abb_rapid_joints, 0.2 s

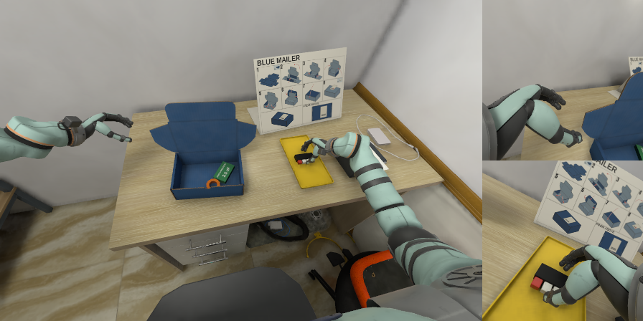R joints 18 36 3 81 -149 66 172, 536 -379 28, 5 34 -94, 99 -15 0, 52, tips 13 7 105, 18 72 106, 4 71 105. L joints 87 72 -104 93 -8 5 164, 594 215 211, 6 -74 -67, -100 -9 1, 55, tips 13 -6 105, 18 -73 105, 4 -73 105. Torso joints 261. Base. Head -12 47. Camera 126 -16 620, 58 -14 -80, -21 -98 2
T_ROB_R: MoveAbsJ [18.3,35.8,2.8,81.4,-149.3,66.4,171.5], vmax, fine, tool0;
T_ROB_R: g_MoveTo 51.8;
T_ROB_R: Set_thumb [13.2,6.9,104.6];
T_ROB_R: Set_index [17.6,71.7,105.6];
T_ROB_R: Set_middle [3.9,71.0,105.3];
T_ROB_L: MoveAbsJ [87.3,72.4,-103.9,92.6,-8.4,5.5,163.6], vmax, fine, tool0;
T_ROB_L: g_MoveTo 54.5;
T_ROB_L: Set_thumb [12.7,-5.9,104.7];
T_ROB_L: Set_index [17.9,-72.9,105.5];
T_ROB_L: Set_middle [3.8,-73.2,105.3];
Set_torso [261.1];
Set_base [0.0,0.0,0.0];
Set_head [-12.0,46.9];

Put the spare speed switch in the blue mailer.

T_ROB_R: MoveAbsJ [18.2,35.0,2.8,80.4,-149.4,65.4,171.0], vmax, fine, tool0;
T_ROB_R: g_MoveTo 44.5;
T_ROB_R: Set_thumb [13.2,10.9,104.6];
T_ROB_R: Set_index [17.7,67.7,105.5];
T_ROB_R: Set_middle [3.9,66.0,105.3];
T_ROB_L: g_MoveTo 54.6;
T_ROB_L: Set_thumb [12.6,-5.4,104.9];
T_ROB_L: Set_index [18.0,-73.6,105.5];
T_ROB_L: Set_middle [3.7,-73.7,105.3];
Set_base [0.1,-0.1,0.0];
